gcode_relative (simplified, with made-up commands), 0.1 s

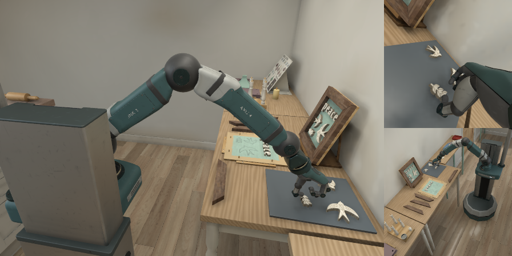R 167 -662 893, 0 0 -100, 13 -99 0, 20, tips 16 22 106, 17 71 107, 6 44 74. Base. Camera -510 -396 1432, 89 16 -42, 18 -98 1

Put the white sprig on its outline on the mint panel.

G91 G1 X1.8 Y0.2 Z-6.5 A0.0 B0.0 C0.1 S20.5
